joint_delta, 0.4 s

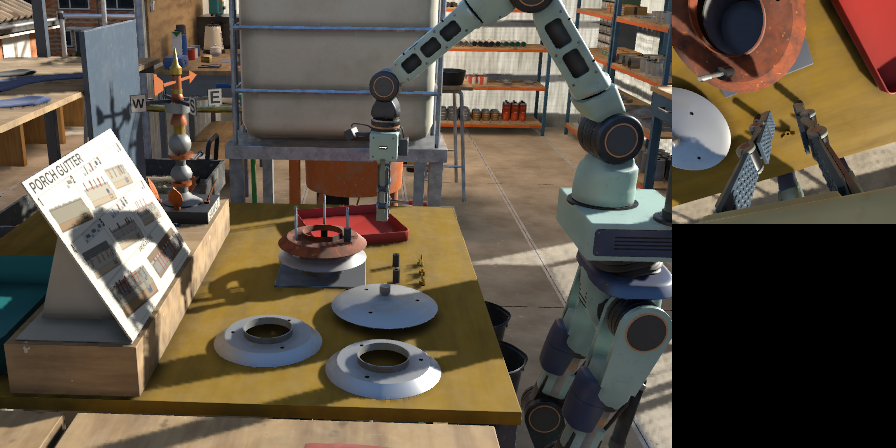R joints -9 28 -17 105 10 49 -7, 507 -36 1028, 0 0 -100, -10 -99 0, 30. Torso joints 437. Base. Camera 556 1664 1548, 3 -95 -31, -100 -4 1

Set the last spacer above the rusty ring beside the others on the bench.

R477539516335486624522503
